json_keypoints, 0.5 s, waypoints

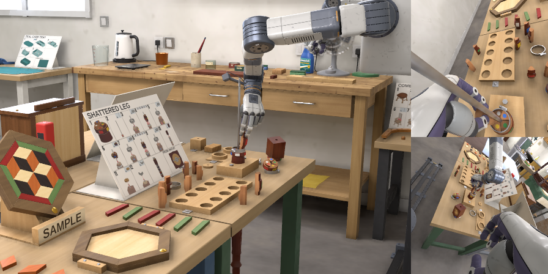R 400 -331 369, 0 0 -100, 32 95 0, 16, tips 17 25 106, 17 69 108, 7 43 74, -10 40 66, -22 39 60. L 505 158 132, 18 4 -98, 55 -83 7, 9, tips 15 -33 124, 24 -53 125, 6 -61 125, -10 -43 56, -22 -42 51. Base. Camera -304 1989 587, 45 -86 -23, -88 -47 0
{"right": {"points": [399.6, -331.3, 489.2, 393.9, -348.6, 369.2, 405.4, -314.1, 369.2], "thumb": [17.5, 24.7, 106.5], "index": [17.0, 68.8, 107.9], "middle": [6.6, 43.5, 74.4], "ring": [-9.9, 40.1, 65.8], "little": [-21.5, 38.9, 59.5]}, "left": {"points": [483.5, 153.8, 249.7, 513.2, 146.2, 132.8, 497.4, 170.1, 130.7], "thumb": [14.9, -33.2, 124.2], "index": [23.5, -52.7, 125.0], "middle": [5.7, -61.1, 124.9], "ring": [-10.1, -43.2, 55.8], "little": [-22.3, -41.8, 50.7]}, "base": [0.0, 0.0, 0.000]}

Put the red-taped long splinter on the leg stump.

{"right": {"points": [399.5, -331.2, 489.2, 393.8, -348.6, 369.2, 405.3, -314.0, 369.2], "thumb": [17.3, 24.4, 106.4], "middle": [6.6, 43.5, 74.5], "ring": [-9.9, 40.0, 65.9], "little": [-21.0, 39.2, 59.7]}, "left": {"points": [486.4, 155.3, 247.4, 513.7, 151.4, 130.2, 502.7, 168.0, 128.8], "thumb": [15.4, -40.1, 122.2], "index": [22.9, -50.7, 124.2], "middle": [5.7, -55.9, 122.9], "ring": [-10.2, -43.4, 55.6], "little": [-22.0, -41.8, 50.7]}}
